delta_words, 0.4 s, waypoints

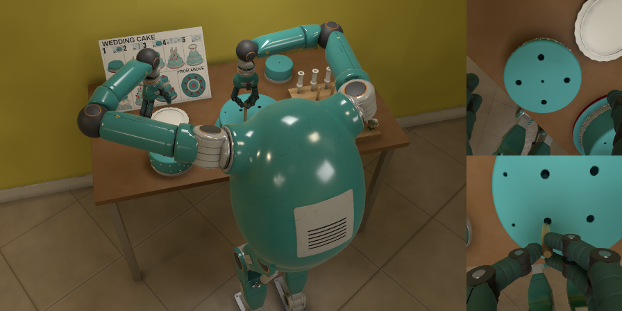R 38 1181 1266, -1 100 -1, 97 1 22, 1, tips 0 -10 145, 12 8 146, -12 8 146. L -275 1161 1197, 0 100 0, 47 0 88, 126, tips 0 75 145, 12 -74 147, -12 -74 147. Base. Camera 2104, 0 76 65, 100 0 0

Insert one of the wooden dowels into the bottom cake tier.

R right 2 down 1 away 4 tipaway 1 tipright 1 close 1t500502499i500499499m500498499 L right 0 cw 1 B499500500
